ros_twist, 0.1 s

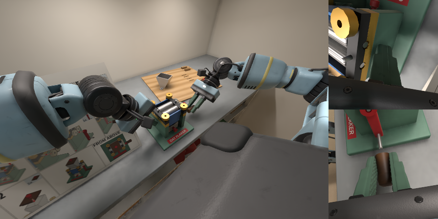R 378 -381 48, 6 73 -68, 100 -9 0, 20. L 407 -196 76, -5 -57 -82, 6 82 -57, 0. Base. Head -42 44. Camera 191 -54 385, 54 -48 -69, -67 -75 0

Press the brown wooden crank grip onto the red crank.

right_twist: {linear: {x: 0.007, y: 0.039, z: 0.000}, angular: {x: 0.00, y: 0.00, z: 0.00}}
right_gripper: {position: 0.000}
left_twist: {linear: {x: 0.000, y: 0.000, z: 0.000}, angular: {x: 0.00, y: 0.00, z: 0.00}}
left_gripper: {position: 0.000}
cmd_vel: {linear: {x: 0.000, y: 0.000}, angular: {z: 0.00}}
head: {pan: 0.00, tilt: 0.00}
